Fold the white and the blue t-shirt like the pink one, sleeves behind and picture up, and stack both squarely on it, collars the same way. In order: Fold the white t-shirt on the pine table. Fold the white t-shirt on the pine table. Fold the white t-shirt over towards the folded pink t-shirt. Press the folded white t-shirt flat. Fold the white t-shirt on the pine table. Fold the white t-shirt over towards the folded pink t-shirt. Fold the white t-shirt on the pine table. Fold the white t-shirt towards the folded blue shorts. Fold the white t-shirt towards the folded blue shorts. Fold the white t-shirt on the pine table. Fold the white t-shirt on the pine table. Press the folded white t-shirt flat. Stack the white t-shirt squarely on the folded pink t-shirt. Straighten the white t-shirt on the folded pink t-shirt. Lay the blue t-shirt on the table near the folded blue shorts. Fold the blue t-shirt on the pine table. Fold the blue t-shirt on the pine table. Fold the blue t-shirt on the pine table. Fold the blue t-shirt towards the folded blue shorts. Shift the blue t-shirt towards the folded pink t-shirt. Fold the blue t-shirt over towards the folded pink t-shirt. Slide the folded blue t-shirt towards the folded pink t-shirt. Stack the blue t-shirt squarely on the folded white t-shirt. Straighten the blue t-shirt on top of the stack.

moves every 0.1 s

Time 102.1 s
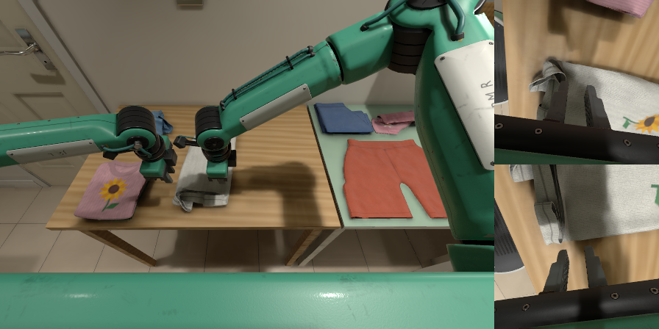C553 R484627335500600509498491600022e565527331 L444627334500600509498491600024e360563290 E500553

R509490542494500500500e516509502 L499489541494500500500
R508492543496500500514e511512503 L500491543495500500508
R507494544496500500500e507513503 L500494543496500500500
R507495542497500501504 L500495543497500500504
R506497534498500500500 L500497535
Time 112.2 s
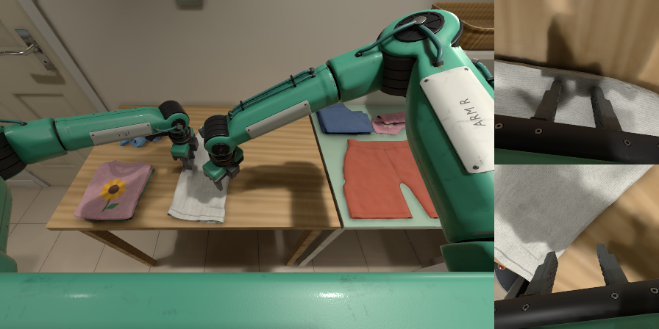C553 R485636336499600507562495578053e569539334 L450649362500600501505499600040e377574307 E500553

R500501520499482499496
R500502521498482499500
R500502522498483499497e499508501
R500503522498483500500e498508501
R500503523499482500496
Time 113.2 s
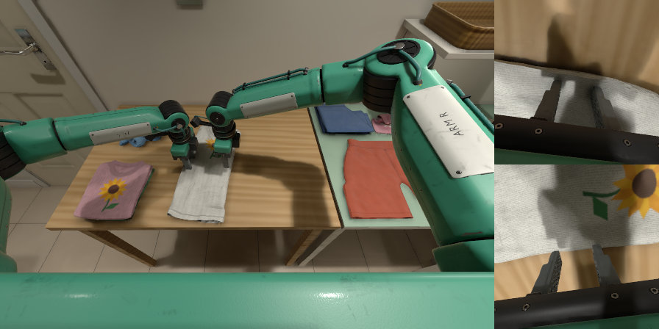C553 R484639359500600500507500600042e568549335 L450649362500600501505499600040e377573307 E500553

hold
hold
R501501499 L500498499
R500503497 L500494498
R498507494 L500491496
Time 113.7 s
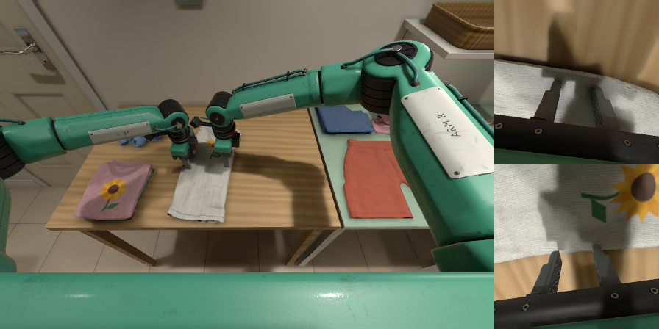C553 R484640359500600500506500600042e568550335 L450648362500600501505499600040e376573307 E500553

R496510491 L500490495500501500500
R496512491500502500500e494505500 L499494492500503500500
R497513493500503500500 L498500491500504500500
R499511496 L499505493
R500508498500501500500 L500507497
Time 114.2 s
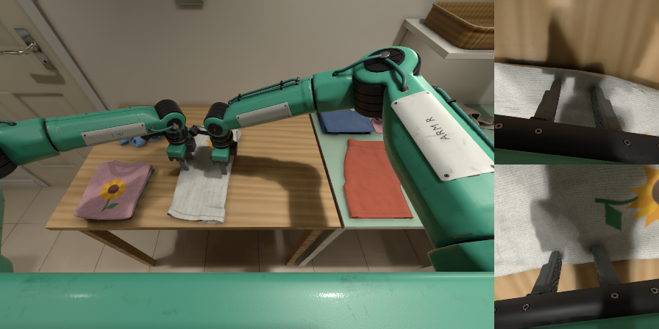C553 R482646356500600500508500600042e565553335 L449646358500600501509499600040e374572305 E500553

R501503499
R501500499500500500497 L501501499
R501499499500500500496
R501499499500500500490
hold
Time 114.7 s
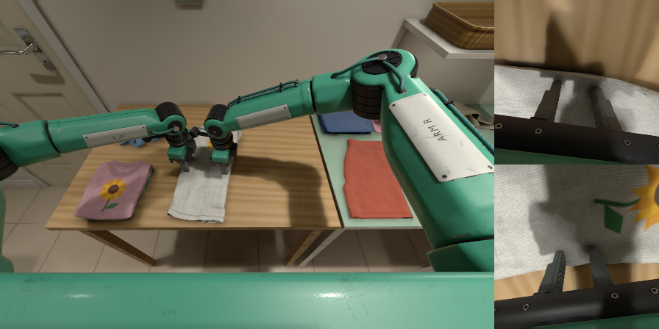C553 R482647356500600500509500600030e565553335 L449648358500600500509499600040e375573305 E500553

R501500499500500501510
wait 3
L501499499
hold
R501500500 L501500499
R501501500 L501502499
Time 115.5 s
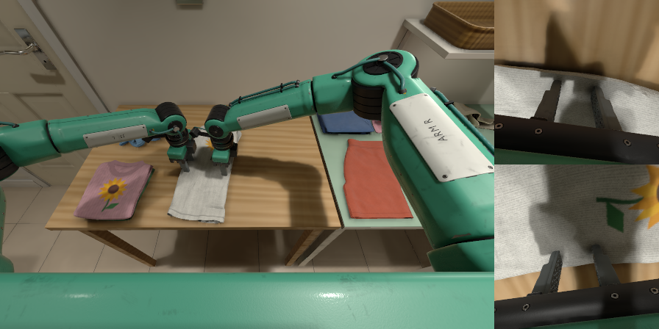C553 R482648356500600500509500600040e565554335 L449648358500600500509499600040e375573305 E500553

R501502499 L501503499
R501502499 L501502499
R501502499 L501502499
R501502499
L500502499
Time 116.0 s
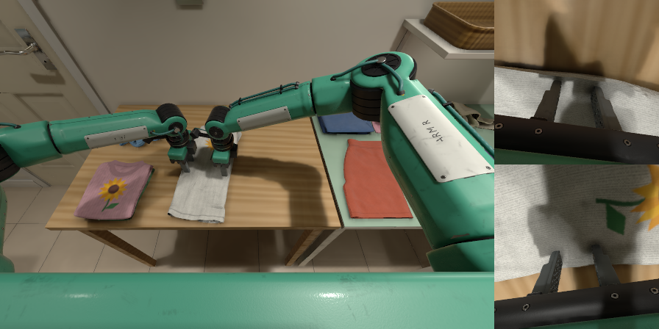C553 R482649356500600500509500600040e565555336 L449649359501600501509499600040e375574305 E500553

hold
R501502499
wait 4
R501502499500500500494 L501502499500500501494
hold
hold
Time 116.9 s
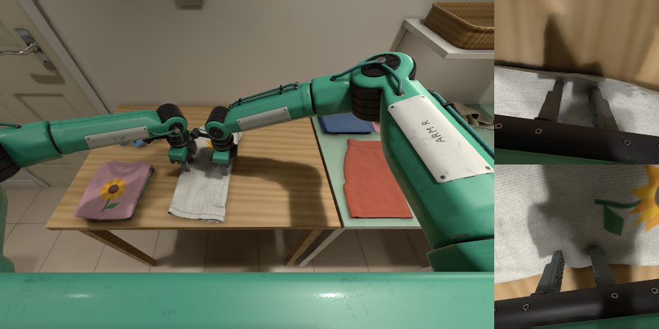C553 R482649356500600501509500600035e565555336 L449649359500600501509499600034e375574305 E500553

L500502498499500500500
R501501499500500500494 L500502498499500500494
R501502499
R501502498500500500494 L500502499500500500495
hold
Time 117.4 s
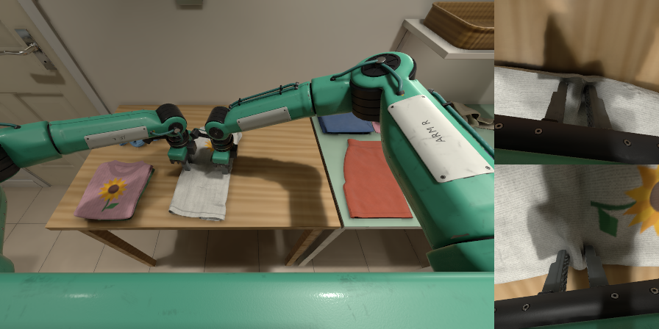C553 R482649356500600501509499600023e565555336 L449649359501600501509499600024e375574305 E500553

L500502499500500501497
hold
R501502499499500500494 L501502499499500500496
hold
R501502498499500500494 L500502499500500500494
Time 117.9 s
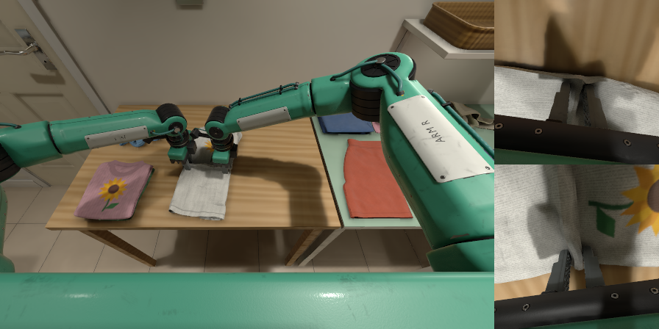C553 R482649356500600500509500600012e565555336 L449649359501600501509499600012e375574305 E500553

R501502498500500500500
R501502499500500500496 L500503499500500501496
hold
L500502499
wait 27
R501503498
hold
R501502499
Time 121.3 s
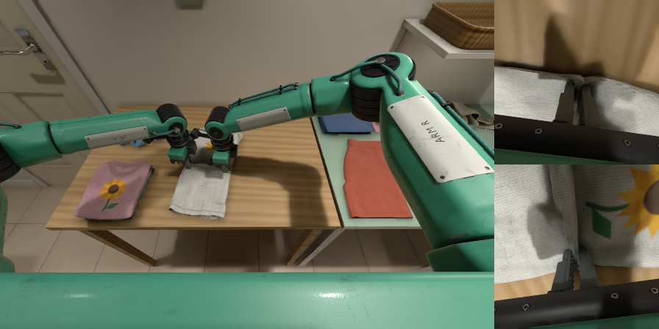C553 R482649356500600500509500600008e565555336 L449649359500600501509499600008e375574305 E500553

L500503499
hold
hold
L500502499
hold
hold
hold
hold
hold
hold
hold
L500503499
hold
L500502499
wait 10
R501501498
hold
hold
R501496501 L501496501
R502490503 L501490503
R502482506500500500495 L502481507499500500500
R502476508 L502475509
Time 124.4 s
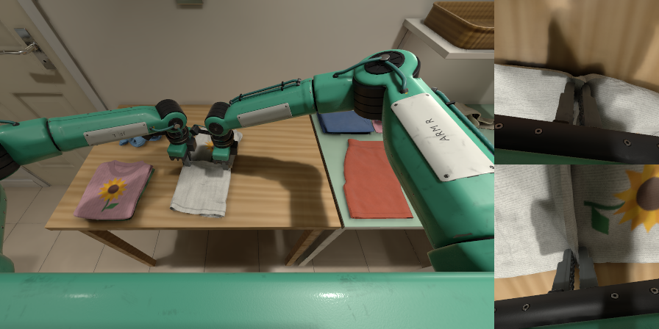C553 R482645357500600500509500600005e566553335 L449645360500600500509500600008e375572305 E500553

R502473511 L502473511500500501495
R502474512e498488500 L502474513
R502475514 L503475515
R502475515 L502475516
R502477515 L502476515
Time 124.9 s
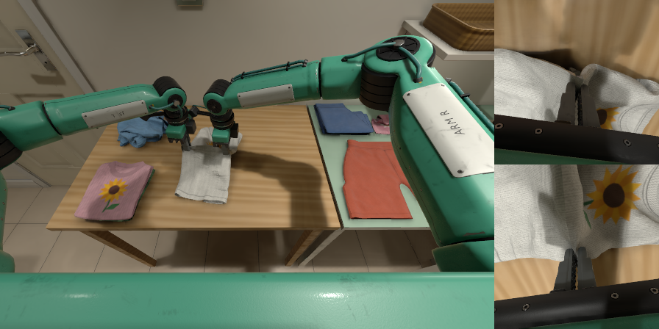C553 R483633365500600500509500600004e567547335 L450633368500600500509500600005e378567309 E500553

R503477516 L503476516
R502477517 L503477517
R502477518 L502477517
R502477517e493492499 L502476516
R502477516 L501477516500499500500
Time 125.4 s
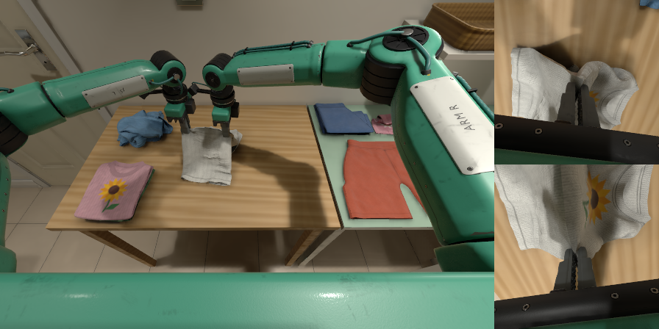C553 R483621374500600500509500600004e566543334 L450621377500600500509500600005e382562313 E500553

R501476515 L501476515
R501476515501499500500 L502475514
R501476516 L501476514501499501500
R500475516502499500500 L500476514502499500500
R500475516502499500500 L499475514502499500500
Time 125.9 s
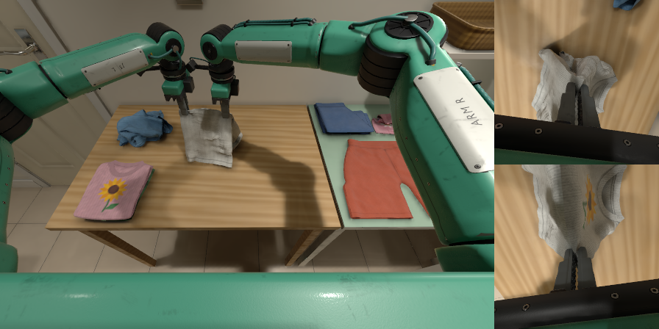C553 R483608383500600501508499600004e563539333 L450608385500600501507499600005e387556316 E500553

R499476515503498500500e489492498 L499474514503498500500
R499475515504498500500e487490498 L500475513504498500500e507486505
R499474514504498500500e490491497 L500474511504498500500
R499473511504498500500e491491497 L499472509504498500500
R499472509505498500500 L499472507505498500500
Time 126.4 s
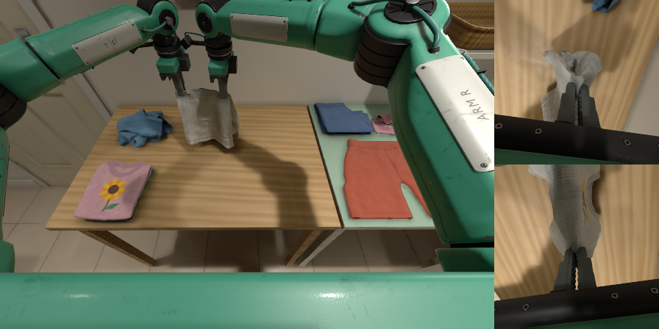C553 R482595390500600507504493600004e559533332 L449595392500600507504493600005e389549317 E500553

R500471507506498500500 L498472504506498500500
R500472505507498500500 L498471502506498500500
R500477502506498500500 L499476500505498500500
R500483501505498500500 L501482499504499500500
R500490500 L501491499503499500500
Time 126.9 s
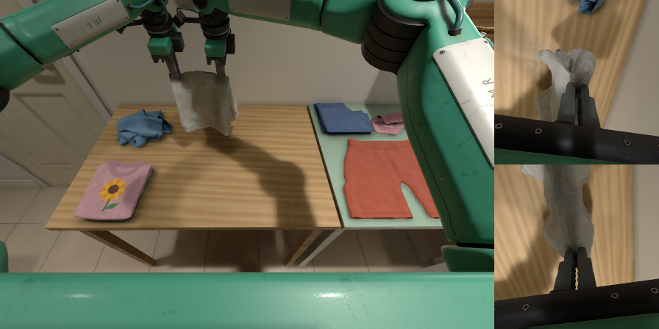C553 R481582393500599517501483599004e559526330 L448582393500599516501484599005e387544316 E500553

hold
hold
hold
hold
hold
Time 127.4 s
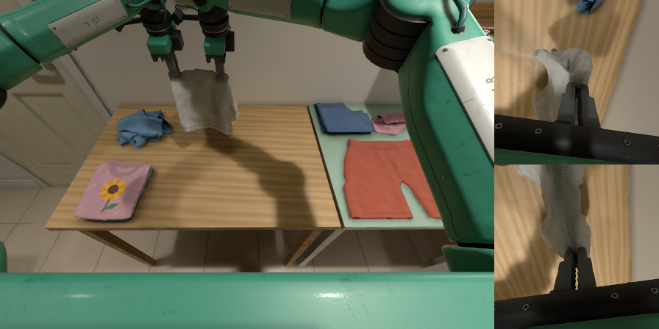C553 R481581393500598517500483598004e559526330 L448581393500599517500483599005e387544315 E500553

hold
hold
hold
hold
hold
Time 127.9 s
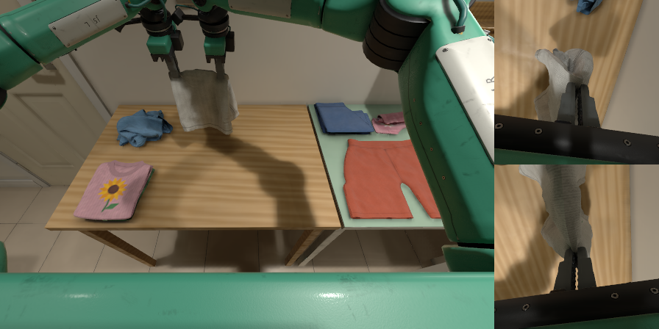C553 R481581393500598517500483598004e559526330 L448581393500599517500483599005e387544315 E500553

hold
hold
hold
hold
hold
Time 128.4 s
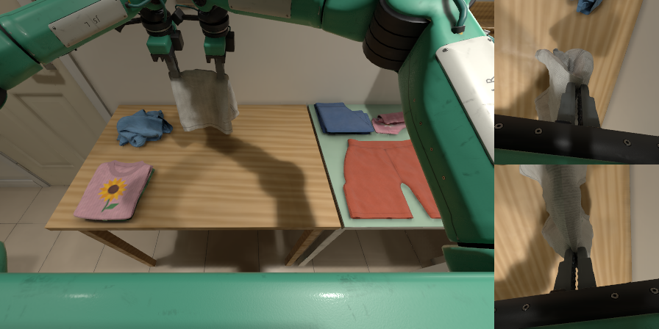C553 R481581393500598517500483598004e559526330 L448581393500599517500483599005e387544315 E500553

hold
B499502500
B497509500
B493520500
B490532500
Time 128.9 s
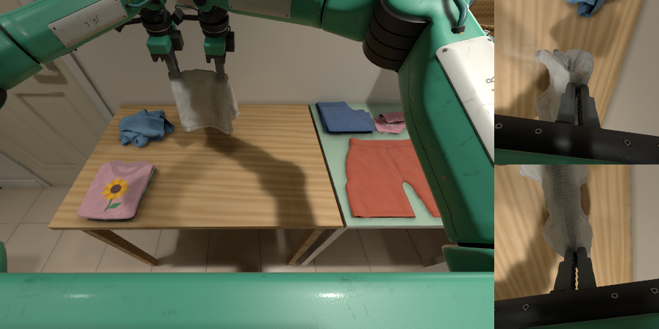C553 R481581393499598517500483599004e557526329 L448581393499599517500483599005e385543315 E500553

B486543500
B484551501
R499499499500500499500 B481557501
R500499499 B480561501
B480563500
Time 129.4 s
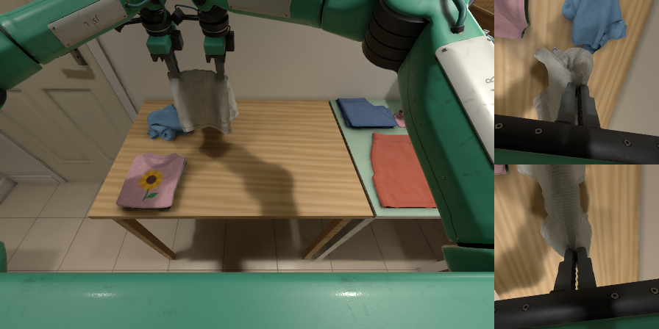C553 R481581393500599517500483599004e558526330 L448581393499599517500483599005e387544315 E500553

B480563500
B481560501
B482555501
B484548501
B487539500
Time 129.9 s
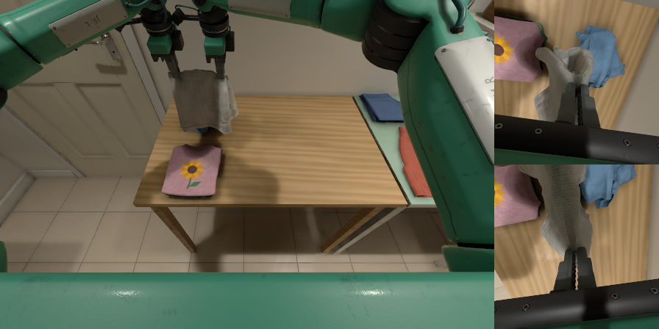C553 R482581393500599517500483599004e560526330 L449582393500599517500483599005e388544316 E500553

B491528500
B495517500
hold
hold
hold
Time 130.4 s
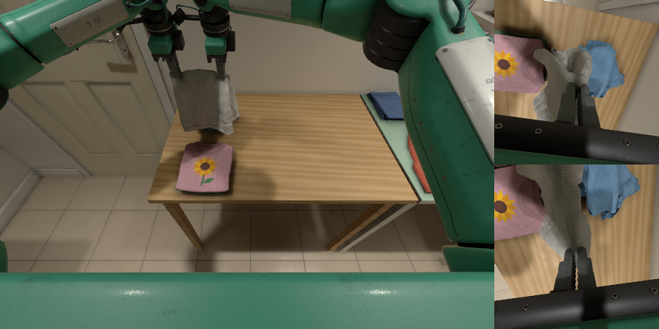C553 R482581394500599517500483599004e559526330 L449582394499599517500483599005e388543316 E500553

hold
hold
hold
hold
hold
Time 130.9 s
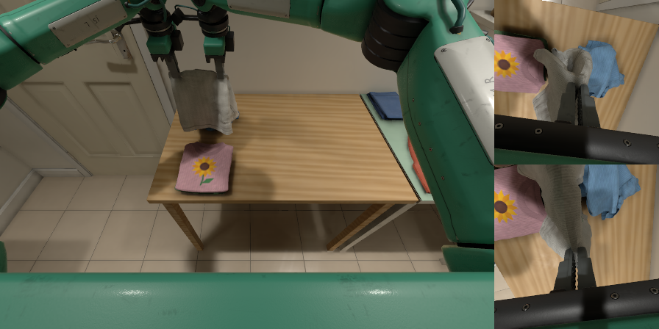C553 R481581393500599517500483599004e559526330 L448581393500599517500483599005e387544315 E500553

hold
hold
hold
hold
hold
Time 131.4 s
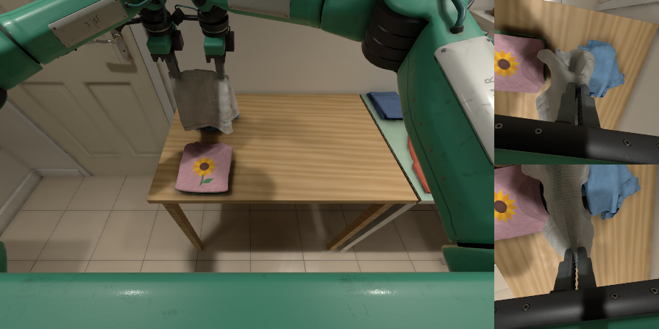C553 R481581393500599517500483599004e559526330 L448581393500599517500483599005e387544315 E500553

hold
hold
hold
R500502502502499500500 L500502502502500500500
R499507506504499500500 L499506505504499500500
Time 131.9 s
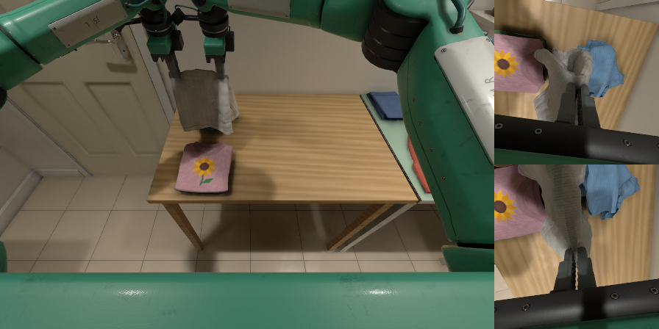C553 R481582394500598518500482598004e558526330 L448582394499598518500482598005e387544315 E500553

R498512510507499500500 L498512508507498500500
R498516512509498500500 L497516509509498499500
R498518510510498500500 L497518507510499499500
R498519507510498500500 L498519505510499499500
R499520503509498500500e501506502 L499520501509499500500
